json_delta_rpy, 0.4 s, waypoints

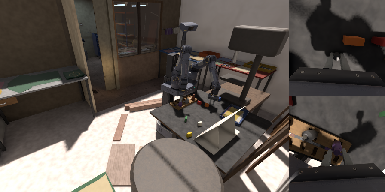R 253 -327 903, 0 0 -100, 39 -92 0, 32. L 473 -25 820, 0 0 -100, -98 -17 0, 20. Base. Camera 989 -1538 1759, -64 58 -51, 67 74 0

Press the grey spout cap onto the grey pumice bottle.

{"right": {"position": {"x": -0.4, "y": 0.1, "z": -6.4}, "rotation": {"roll": 0.1, "pitch": -0.1, "yaw": 0.7}, "grip": 0.00}, "left": {"position": {"x": -0.1, "y": 0.1, "z": -0.4}, "rotation": {"roll": -0.1, "pitch": -0.1, "yaw": -0.5}, "grip": 0.00}, "base": {"forward": -0.2, "left": -0.1, "turn_left": 0.0}}
